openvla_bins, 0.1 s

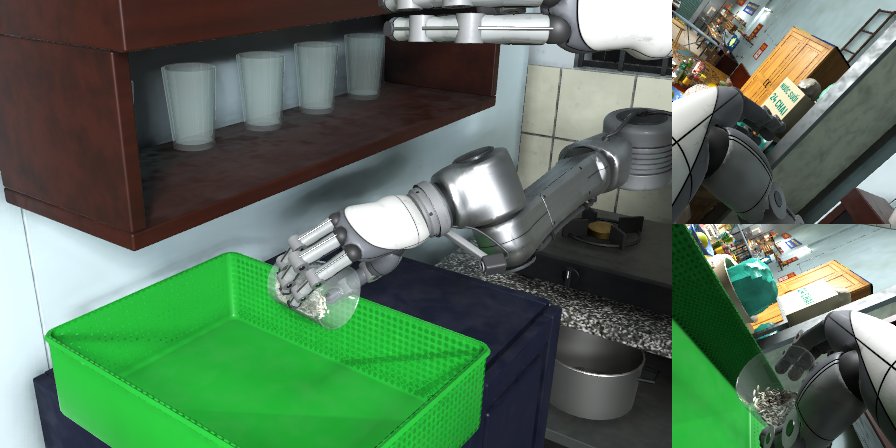R -24 79 813, -67 64 39, -61 -16 -78, 56, tips 12 13 134, 25 85 135, 7 87 135, -11 85 131. L 79 -157 480, -78 -10 62, 63 -17 76, 104, tips 9 10 133, 25 -112 135, 7 -113 135, -11 -113 131. Camera 539, 0 -93 -38

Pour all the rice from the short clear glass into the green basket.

128 128 127 134 122 133 103 129 128 128 128 128 128 128 128 128 128 128 128 128 128 128 128 128 128 255 128 128 128 128 128 128 128 128 128 128 128 128
